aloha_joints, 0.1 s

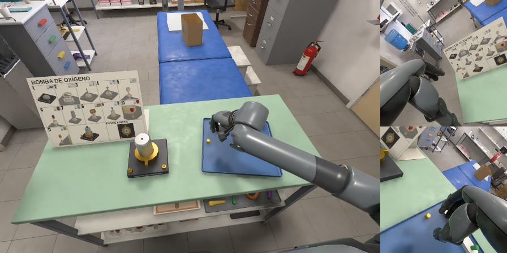R joints 15 54 -39 122 27 -62 41, 528 -178 125, 0 0 -100, 96 28 0, 31, tips 17 23 124, 26 71 125, 6 71 125, -13 40 66. L joints -23 71 63 142 82 -104 44, 358 422 456, -1 0 -100, -95 -30 1, 96, tips 17 13 122, 29 -106 123, 6 -107 125, -18 -107 121. Torso joints 768. Base. Head -8 50. Camera 126 -11 678, 63 -9 -77, -14 -99 0
[-0.397, 1.235, 1.101, 2.479, 1.433, -1.807, 0.760, 1.00, 0.017, 0.013, 0.122, 0.029, -0.106, 0.123, 0.006, -0.107, 0.125, -0.018, -0.107, 0.121, 0.260, 0.946, -0.678, 2.125, 0.470, -1.090, 0.720, 0.33, 0.017, 0.023, 0.124, 0.026, 0.071, 0.125, 0.006, 0.071, 0.125, -0.013, 0.040, 0.066, 0.768, 0.000, 0.000, 0.000, -0.138, 0.879]

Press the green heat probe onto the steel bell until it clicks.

[-0.397, 1.235, 1.100, 2.479, 1.433, -1.807, 0.760, 1.00, 0.017, 0.013, 0.122, 0.029, -0.106, 0.123, 0.006, -0.107, 0.125, -0.018, -0.107, 0.121, 0.252, 0.999, -0.618, 2.038, 0.566, -1.007, 0.648, 0.28, 0.017, 0.023, 0.123, 0.026, 0.070, 0.125, 0.006, 0.070, 0.125, -0.013, 0.040, 0.067, 0.768, 0.000, 0.000, 0.000, -0.136, 0.878]
